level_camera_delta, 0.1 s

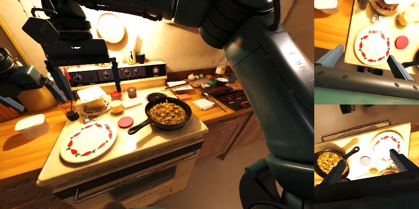R -169 130 260, 0 100 0, -94 0 -34, 110. L -389 194 296, -5 95 30, 93 -6 35, 110. Base. Head -20 34. Camera 434, 0 56 83, 100 0 0

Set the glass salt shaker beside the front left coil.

R500501500 L509492509502500507500 B500500500
